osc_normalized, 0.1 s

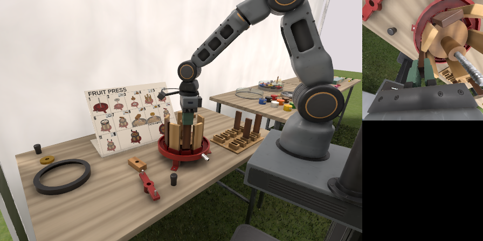R 442 116 204, 0 0 -100, 66 -75 0, 11. Base. Camera 58 719 500, 52 -76 -38, -82 -58 3

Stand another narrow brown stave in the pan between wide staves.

[0.000, 0.000, 0.000, 0.000, 0.000, 0.000, 0.87, 0.000, 0.000, 0.000]
